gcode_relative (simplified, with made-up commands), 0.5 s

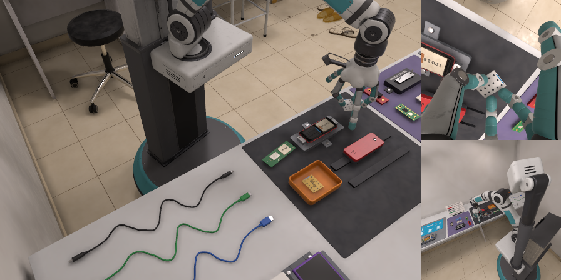R 603 144 56, 1 0 -100, 63 78 0, 27, tips 0 -21 145, 101 -33 138, 12 18 145, -12 18 145, -101 -33 138. Base. Camera 884 -683 811, -48 44 -76, 70 71 -3

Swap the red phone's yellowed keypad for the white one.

G91 G1 X-10.5 Y-101.1 Z12.0 A0.1 B-0.1 C-41.4 S11.1
M100 (thumb) 0.0 4.9 -2.9
M100 (index) -6.8 1.9 3.3
M100 (middle) -2.3 -3.1 -2.1
M100 (ring) 3.3 -4.0 -2.2
M100 (little) 4.6 1.9 2.7
